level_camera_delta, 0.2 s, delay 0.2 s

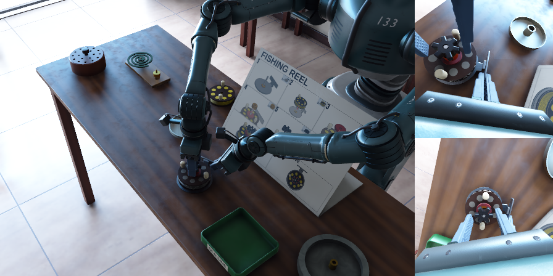R -32 880 815, 0 100 0, 22 0 98, 50. L 29 929 859, -54 77 33, 52 0 85, 3. Base. Camera 949, 0 69 72, 100 0 0

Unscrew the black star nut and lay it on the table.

R500500500500604500500 L500500500500500500497
